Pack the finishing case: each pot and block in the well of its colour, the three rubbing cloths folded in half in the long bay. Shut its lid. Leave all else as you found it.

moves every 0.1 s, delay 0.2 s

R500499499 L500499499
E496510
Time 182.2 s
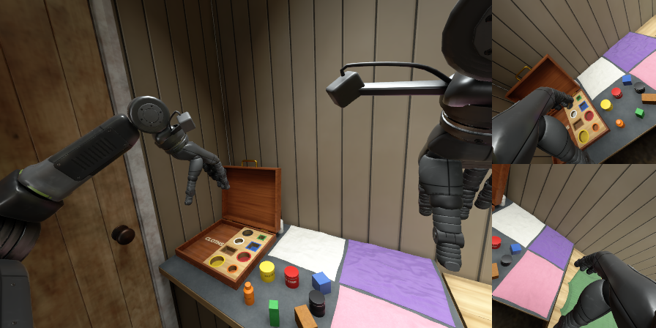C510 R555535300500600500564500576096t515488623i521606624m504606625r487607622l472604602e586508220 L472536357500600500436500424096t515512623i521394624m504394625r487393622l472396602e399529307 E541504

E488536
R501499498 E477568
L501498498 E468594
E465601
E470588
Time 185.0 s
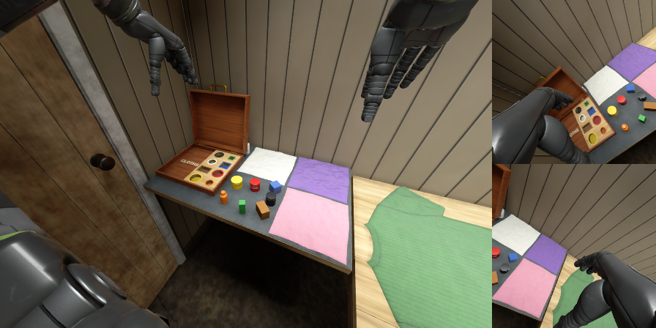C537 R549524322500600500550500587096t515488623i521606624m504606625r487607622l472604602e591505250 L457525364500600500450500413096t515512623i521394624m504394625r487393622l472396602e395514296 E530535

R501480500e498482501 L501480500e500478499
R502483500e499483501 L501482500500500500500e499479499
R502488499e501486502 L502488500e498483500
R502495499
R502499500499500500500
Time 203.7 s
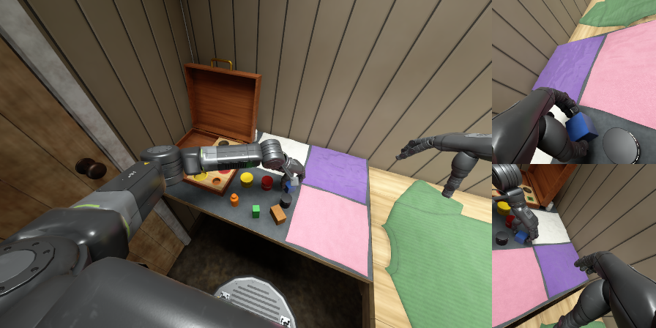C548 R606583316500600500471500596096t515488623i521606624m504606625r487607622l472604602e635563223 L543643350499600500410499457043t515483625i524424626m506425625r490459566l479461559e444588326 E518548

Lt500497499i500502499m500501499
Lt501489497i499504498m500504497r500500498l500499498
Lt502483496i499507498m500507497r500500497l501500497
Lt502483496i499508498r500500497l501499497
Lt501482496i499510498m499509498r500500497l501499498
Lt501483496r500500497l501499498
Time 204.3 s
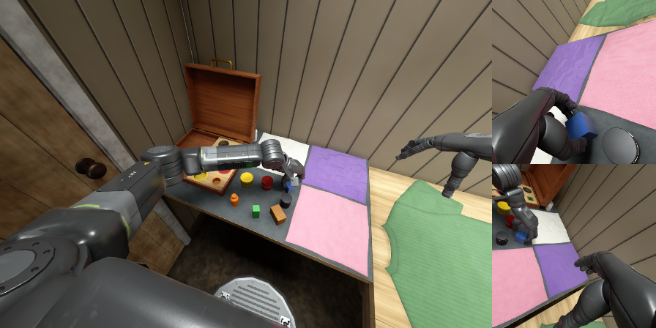C548 R606583316500600500471500596096t515488623i521606624m504606625r487607622l472604602e635562223 L543643350499600500410499457035t515479624i524429625m507429625r490459564l479461557e444588326 E518548

Lr500500497l500500498
Lr500500497l500500498
L499495500
L499490500i499509498r500499497l500499498
L499481499
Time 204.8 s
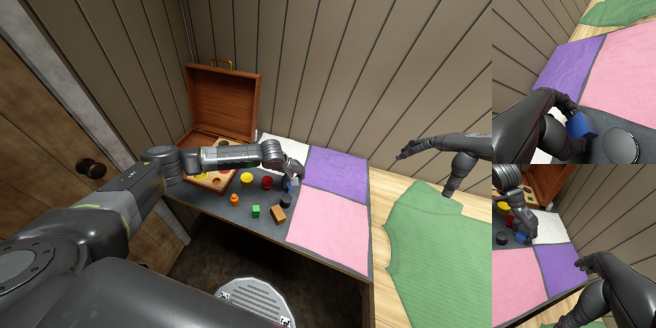C548 R606583316500600500471500596096t515488623i521606624m504606625r487607622l472604602e635563223 L543643350499600500410499457035t515479624i524429625m506429625r490459560l479460554e444588326 E518548

L499473499
L497467501500499500500r500499499l500499499
L493465503500498500500e495481507
L487470507500496500500
L479478512500493500500r499499499
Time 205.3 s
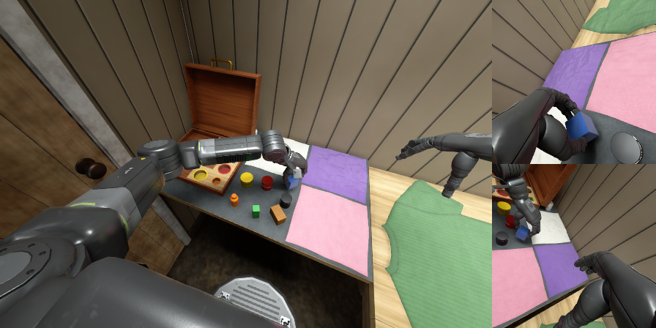C548 R606583316500600500471500596096t515488623i521606624m504606625r487607622l472604602e635562223 L543633350500600500410500456035t515479624i524429625m506429625r490458557l478459552e443584328 E518548

L472488516500491500500
L469494518500491500500
L469498518500490500500
L469499518500490500500
L469499518500490500500
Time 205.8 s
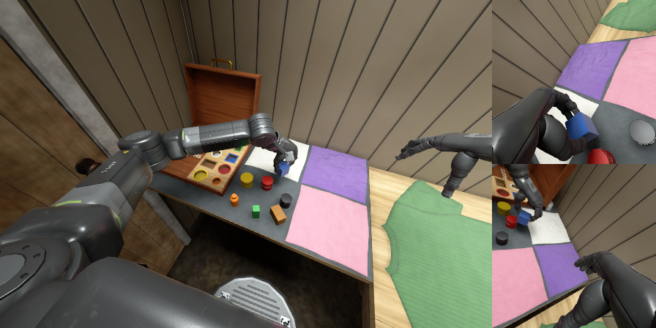C548 R606584316500600500471500596096t515488623i521606624m504606625r487607622l472604602e635563223 L533623356500600500416500446035t515479624i524429625m506429625r490457556l478458551e434579329 E518548

L469499518500490500500
L469499518500490500500e480495496
L469499518500490500500e481494496
L469499518500490500500
L469499518500490500500
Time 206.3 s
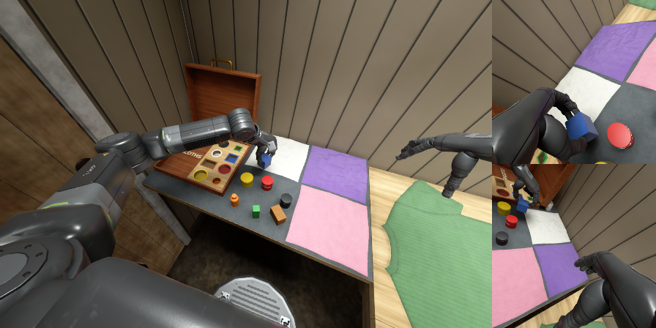C548 R606583315500600500471500596096t515488623i521606624m504606625r487607622l472604602e635563223 L517623366500600500427500432035t515479624i524429625m506429625r489457556l478458551e423578327 E518548

L469499518500490500500
L469499519500489500500
L469499518501489500500
L468499518501490501500
L469501517500490500500
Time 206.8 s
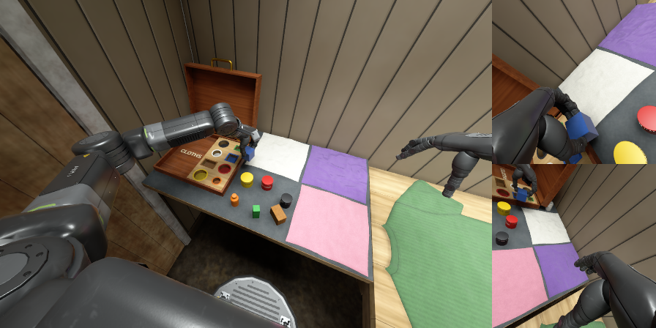C548 R606583316500600500471500596096t515488623i521606624m504606625r487607622l472604602e635562223 L501623376500600500441500419035t515479624i524429625m506429625r489457556l478458551e414576324 E518548

L471505517500490500500
L476513514500492500500e493500496
L486521508
L494521503
L498516500500499500500
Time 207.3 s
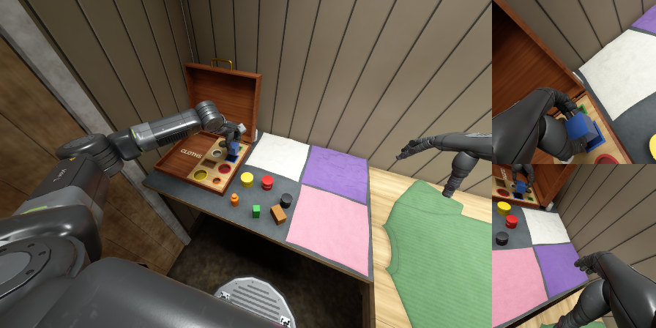C548 R606583316500600500471500596096t515488623i521606624m504606625r487607622l472604602e635562223 L485626387500600500458500409035t515479624i524429625m506429625r489457556l478458551e408576321 E518548

L500508499
hold
hold
hold
L499500499
